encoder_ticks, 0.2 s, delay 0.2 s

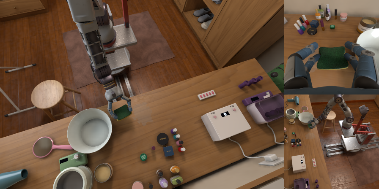R joints 10 30 132 -25 -41 99, 903 -36 122, 83 14 -54, 16 -99 -1, 69, tips 18 -43 147, 18 43 147, -18 43 147, -18 -40 146. Torso joints 358. Base. Camera 1135 -15 892, -36 14 -92, 33 94 1
2162,2395,3550,1764,1580,3177,69,18,-43,147,18,43,147,-18,43,147,-18,-40,146,358,0,0,2048

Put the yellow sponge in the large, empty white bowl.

2165,2311,3483,2059,1807,3090,70,18,-43,147,18,43,146,-18,36,146,-18,-36,147,358,0,0,2048
